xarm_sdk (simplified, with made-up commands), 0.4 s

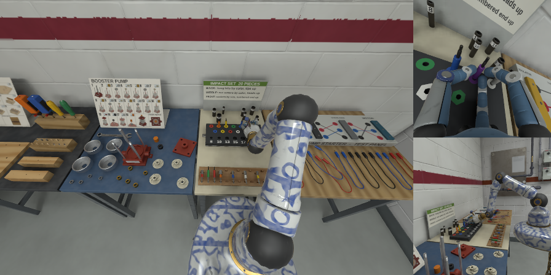R 673 -95 60, 93 -12 -35, -13 -99 0, 13, tips 0 -20 147, 10 7 145, -9 6 145. Base. Camera 16 153 728, 63 2 -78, 3 -100 0
arm.set_servo_cartesian([673.2, -95.3, 60.5, 179.8, -69.2, -7.2])
arm.set_gripper_position(77)
arm.move_thumb(0.0, -20.3, 147.4)
arm.move_index(10.5, 7.1, 145.4)
arm.move_middle(-8.7, 5.9, 145.0)
base.move(0.0, 0.0, 0.0)

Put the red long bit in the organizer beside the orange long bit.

arm.set_servo_cartesian([658.6, -92.2, 69.1, 179.3, -68.0, -6.7])
arm.set_gripper_position(124)
arm.move_thumb(0.0, -18.7, 146.8)
arm.move_index(15.3, 9.0, 146.4)
arm.move_middle(-16.6, 9.2, 146.3)
base.move(-0.2, -0.1, 0.0)
